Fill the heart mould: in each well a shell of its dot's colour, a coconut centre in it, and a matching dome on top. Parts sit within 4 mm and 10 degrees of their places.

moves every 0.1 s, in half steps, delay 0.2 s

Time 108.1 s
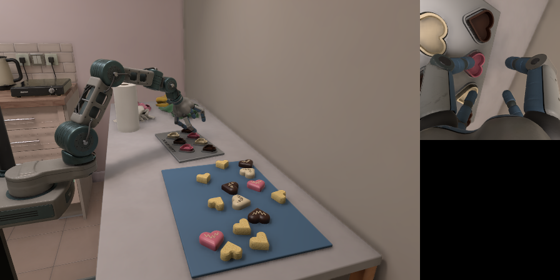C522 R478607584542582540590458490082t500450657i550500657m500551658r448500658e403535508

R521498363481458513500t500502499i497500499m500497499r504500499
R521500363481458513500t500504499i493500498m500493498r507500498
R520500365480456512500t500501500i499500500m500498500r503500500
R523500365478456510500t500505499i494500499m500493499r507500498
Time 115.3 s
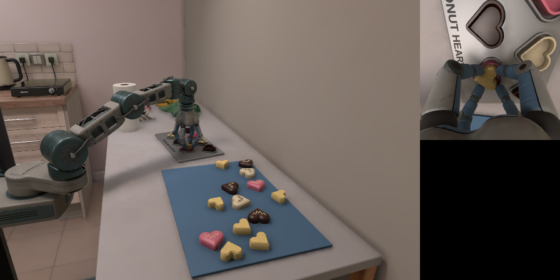C522 R472620549500600500594500466042t500469657i530500657m500530657r470500657e421563499

Ri502500500r498500500
R503488497i502500500m500501500
R505468494501498498500
R520456480504490493500
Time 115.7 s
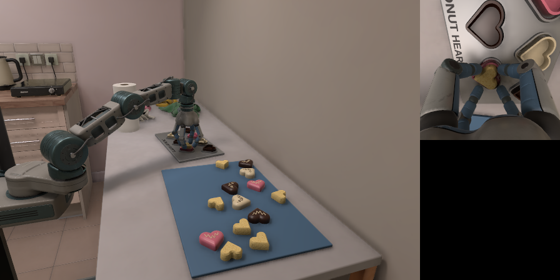C522 R472620549500600500594500466048t500466657i533500657m500533657r467500657e421563499

R542458457509478484500m500501500
R565468432515468476500t500488500i512500500m500513500r488500500
R578480417519462471500t500484500i515500500m500516500r484500500
R584486414523460473500t500487500i513500500
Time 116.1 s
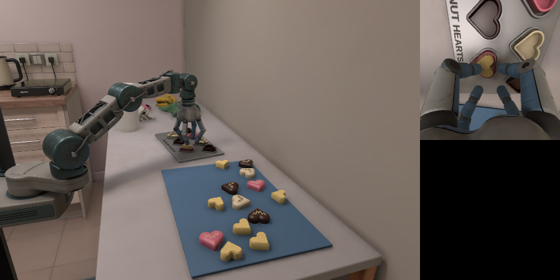C522 R476613545505600503596496474049t500466657i534500657m500534657r466500657e419554495

R584490414525460474500r493500500
R581494414528462476500
R573498417528464479500
R557506433523470485500
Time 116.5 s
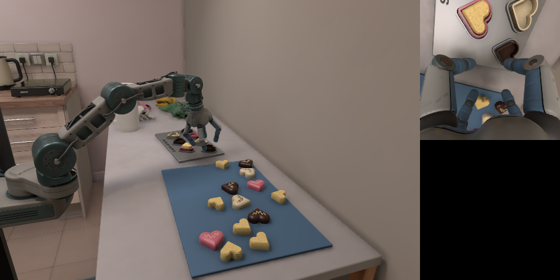C522 R494609528522595521598478499079t500451657i548500658m500549657r451500658e421552473

R540516456516480490500
R522518477510488495500
R509510489
R503502497
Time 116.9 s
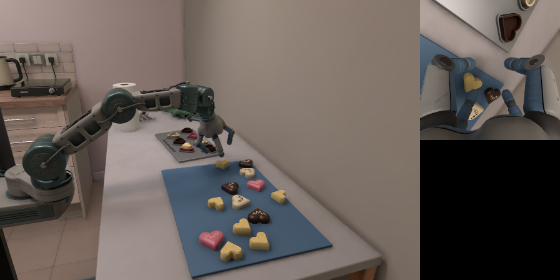C522 R506610514526588540593466515080t500451657i549500657m500550657r451500658e426554458

hold
hold
R511504493
R520510488
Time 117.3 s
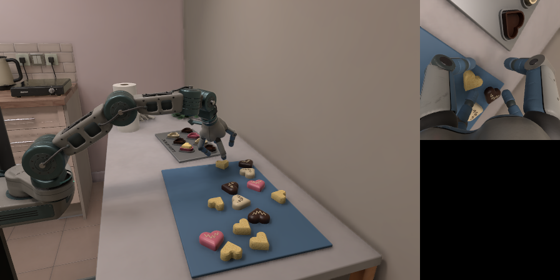C522 R507611513526587542592465516080t500451657i549500657m500550657r451500658e427555456

R524524487
R519536490
R512536492
R503528497e501518496
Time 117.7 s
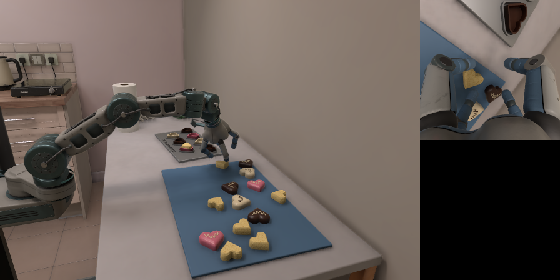C522 R510614511525587542592465516080t500451657i549500657m500550657r451500658e430557457

R498516499
hold
hold
Ri499500500m500499500r501500500
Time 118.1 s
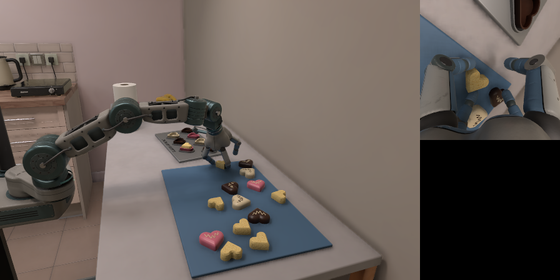C522 R512620510525587542592465516080t500451657i549500657m500550657r451500658e431561456

Rt500504499i494500499m500494499r506500499
Rt500504500i495500500m500496500r505500500
Rt500504500i495500500m500496500r505500500
Rt500504501i496500501m500496501r504500501
Rt500504500i497500500m500496500r503500500
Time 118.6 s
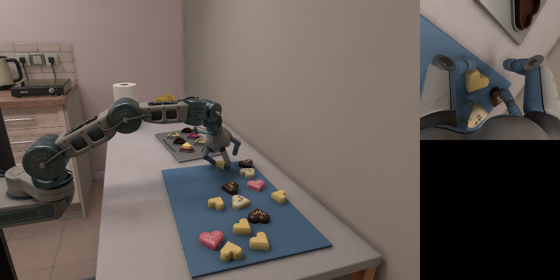C522 R512620510526587542592465516074t500453657i545500657m500546657r455500657e431561456

Rt500502499i497500499r504500499
Rt500502499i495500498m500496499r506500498
Rr506500498
Rt500504500i495500499m500495499r507500499
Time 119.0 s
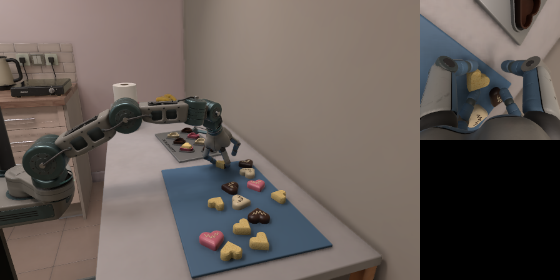C522 R512620510526587542592465516067t500457657i542500657m500542657r457500658e431561456

Rr506500499
Rt500505499
Rt500504499m500499500
hold
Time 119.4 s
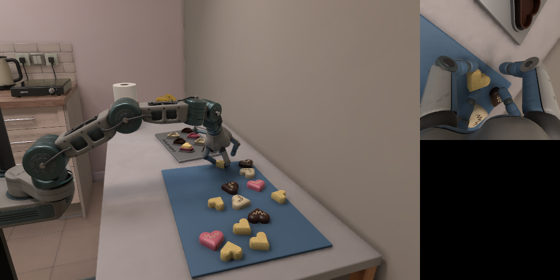C522 R512620510526587542592465516062t500457657i536500656m500538656r459500657e431561456

hold
R500480503
R498460506500504500500
R493448520500520500500
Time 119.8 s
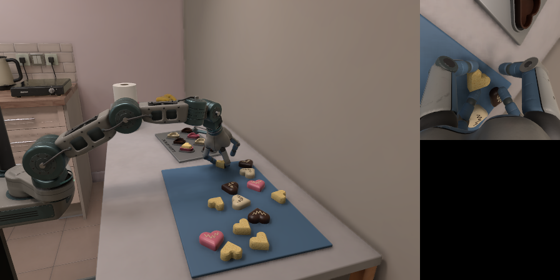C522 R512620510526587542592465516061t500457657i536500656m500537656r459500657e431561456

R489452535500536500500
R484462550500550500500
R482476555500558500500
R479488558498562499500
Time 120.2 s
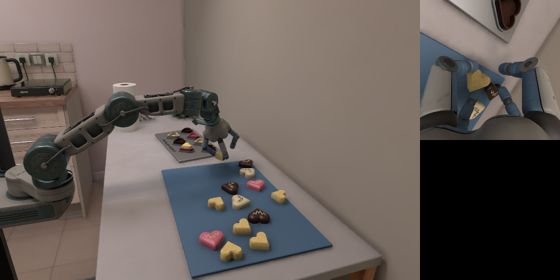C522 R511611514531587539594465504061t500457657i535500656m500537656r459500657e427556459

R478494557498564499500e462492578
R476498559498564499500e475500591
R478500557498564499500e483504601
R475500557498564499500e489508612
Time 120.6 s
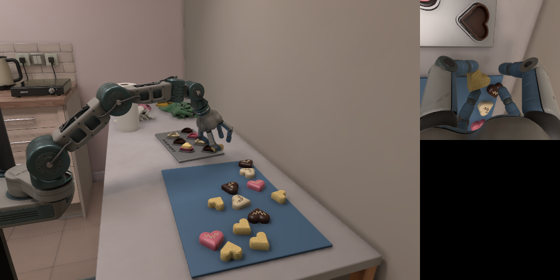C522 R507607525544587523587465464061t500457657i535500656m500537656r459500657e418551472

R473502556498564499500
R474504552497558500500
R478510544496550499500
R483514533496538499500
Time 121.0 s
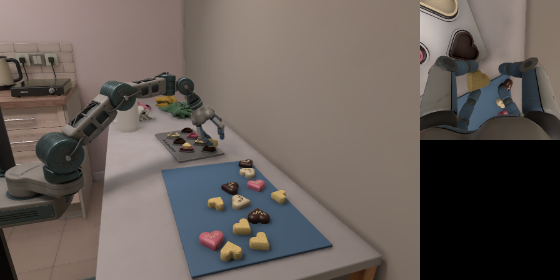C522 R503607536550587502563466430061t500457657i535500656m500537656r459500657e416553493

R488518521498526499500
R494514510
R497506503498504499500
hold
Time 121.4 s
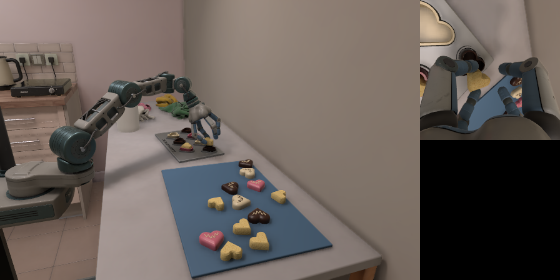C522 R499610543548587487541465416061t500457657i535500656m500537656r459500657e416556511

hold
hold
R508504509
R513510522
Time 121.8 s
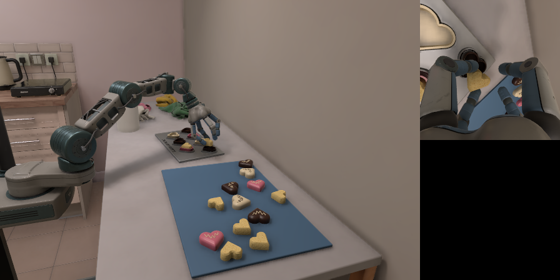C522 R499610543548586486539464415061t500457657i535500656m500537656r459500657e416556513

R513518524
R508522515
R505520504502500501500
R503516500
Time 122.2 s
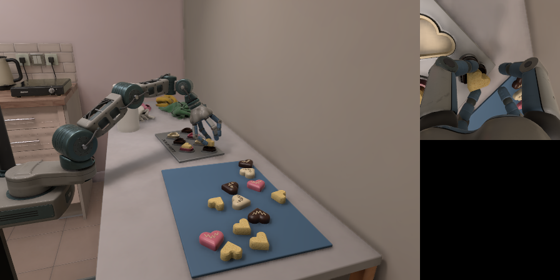C522 R501612546548587486539464415061t500457657i535500656m500537656r459500657e417558517

R502510501
hold
hold
hold
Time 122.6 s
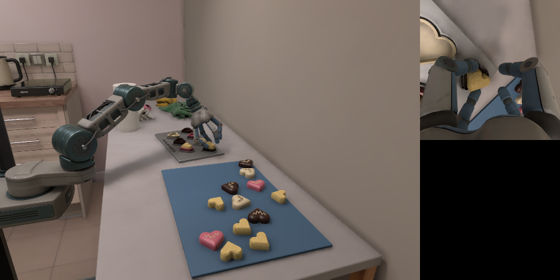C522 R502616547547587486540465415061t500457657i535500656m500537656r459500657e418560517

Rt500503499r504499499
R501500498t500501500r501500500
R501498498t500499500i501500500m500501500r499500500
Rt500497500i504500500m500504500r497500500
R501496498t500495500i506500500m500506500r495500500
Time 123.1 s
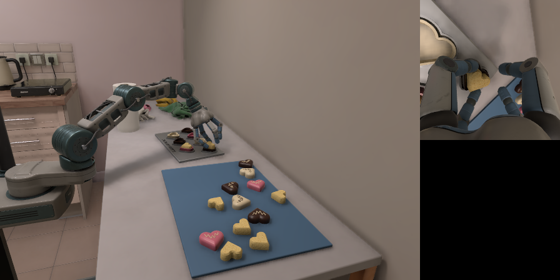C522 R502616547548587486540465415061t500457657i535500656m500537656r459500657e418560517

Rt500493500i510500501m500509501r494500500
Rt500497500i509500501m500508501
Ri507500501
Ri504500501r499500500
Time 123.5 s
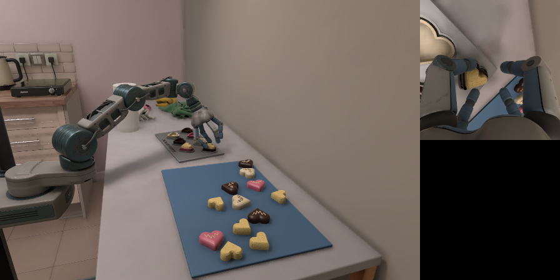C522 R502616547548587486540465415072t500452657i541500656m500542656r454500657e418560517

Rm500502500
hold
R500488497
R499466492500502500500
R500456469500508500500
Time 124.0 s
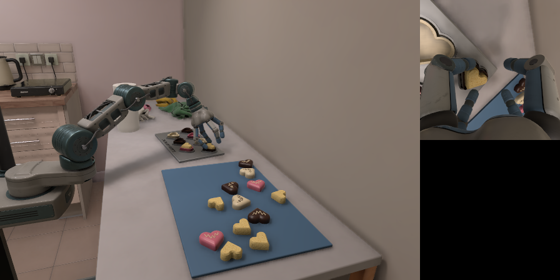C522 R502616547548587486540465415078t500451657i548500657m500548657r451500657e418560517

R499460433500520500500
R500474395500528503500i501500500m500501500r499500500
R499486374500534503500
R499496368500536503500e513488435
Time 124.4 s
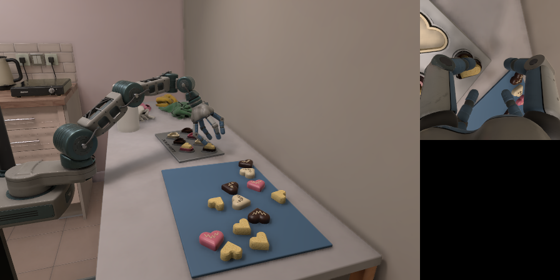C522 R502608540547587483534465413079t500451657i548500657m500549657r451500657e417556515

R496500368500538503500
R496502368500538503500
R496502368500538503500
R497500367502536501500e510482432
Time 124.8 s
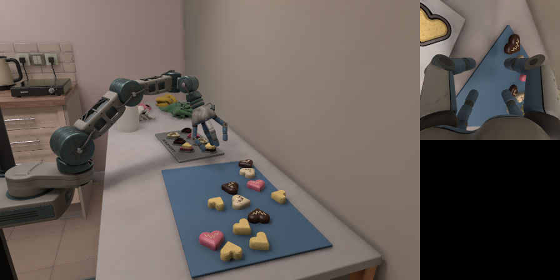C522 R501607513540588473511466407079t500451657i549500657m500549657r451500657e420552502

R497500367502536501500e510482432
R496500366502538501500
R496502368502538501500
R493502369502538501500e515488445
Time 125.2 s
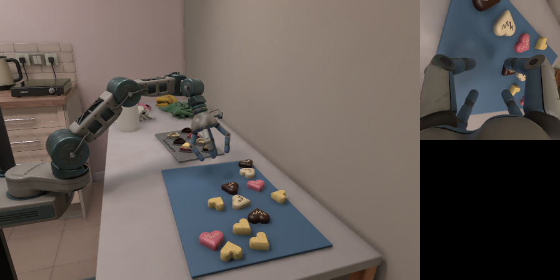C522 R500607485530588465487467406079t500451657i549500657m500549657r451500657e421549487

R495500367502538501500
R494502374502536501500
R495508385502532501500
R497516408502526501500e515502463
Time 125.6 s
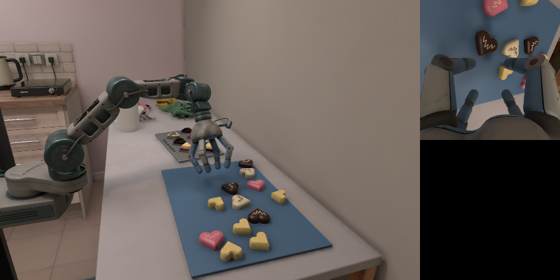C522 R499607457519589459462468413079t500451657i549500657m500549657r451500657e425547475

R496526439500516500500
R499524470500508500500
R499512489
hold
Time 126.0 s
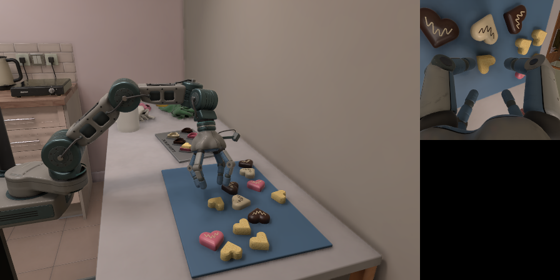C522 R498610438510590457446469422079t500451657i549500657m500549657r451500657e428548467

hold
hold
R505502491
R513504482
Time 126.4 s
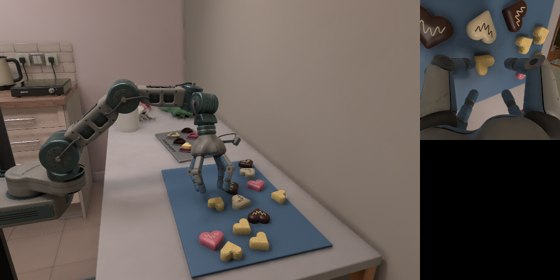C522 R498612437510590457445469422079t500451657i549500657m500549657r451500657e428548466

R518510473
R519516471
R515524476
R510530485498500499500
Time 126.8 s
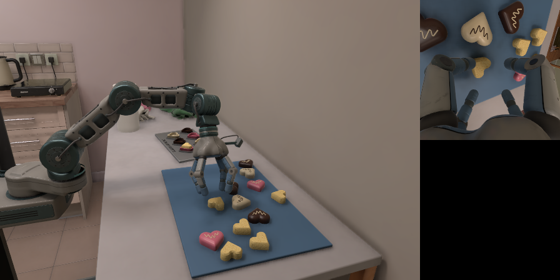C522 R500613433510590457445469422079t500451657i549500657m500549657r451500657e430550465

R505528494
R501522498
R500512500
hold
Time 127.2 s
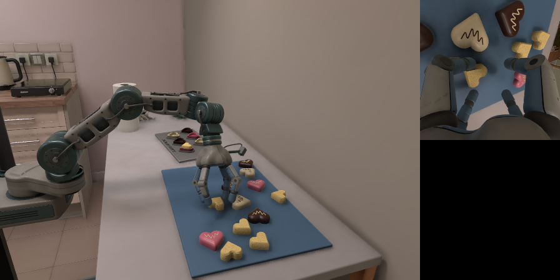C522 R502618430510590457445469422079t500451657i549500657m500549657r451500657e431552462

R500500500
Ri499500500m500499500r501500500
Rt500504499i494500499m500494499r506500499
Rt500500501i499500500m500500501r501500500
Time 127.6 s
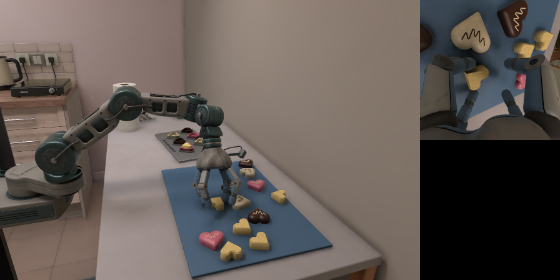C522 R502620430510590457445469422079t500451657i549500657m500549657r451500657e431553461

Rt500503500i495500500m500495500r505500500
Rt500504501
Rt500505500i496500500m500495500r504500500
Rt500505500i497500500m500496500r503500500
Rt500502499i497500499m500496499r504500499
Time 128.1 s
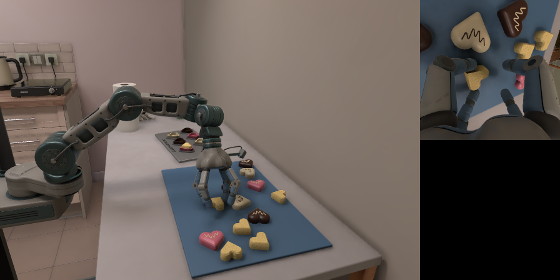C522 R502620430510590457445469422074t500453657i545500657m500546657r455500657e431552461

Rt500502499i495500499m500496499r506500499
Rt500504499i494500499m500494499r509500498
hold
Rr506500499
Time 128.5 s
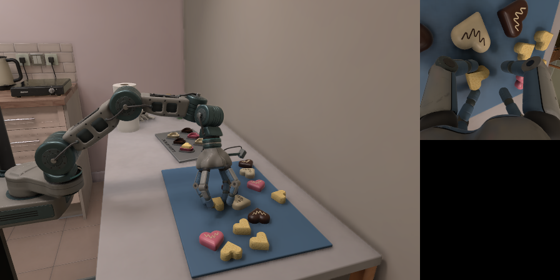C522 R502620430510590457445469422065t500457657i540500657m500540657r457500657e431552461

hold
hold
hold
hold
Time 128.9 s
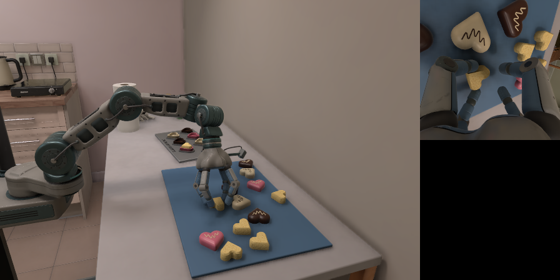C522 R502620430510590457445469422060t500457657i536500656m500536656r459500657e431552461

hold
R499498502
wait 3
R499478502
R498454509500496500500
